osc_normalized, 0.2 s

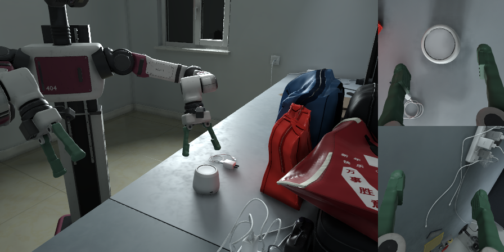R 619 67 974, 45 44 -78, 59 51 63, 100. L 429 438 877, 42 8 -90, 19 -98 0, 100. Camera 1240 196 1291, -90 22 -36, 24 97 1

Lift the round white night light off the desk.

[0.001, 0.003, -0.034, 0.000, 0.000, 0.000, -1.00, 0.000, 0.001, -0.034, 0.000, 0.000, 0.000, -1.00]
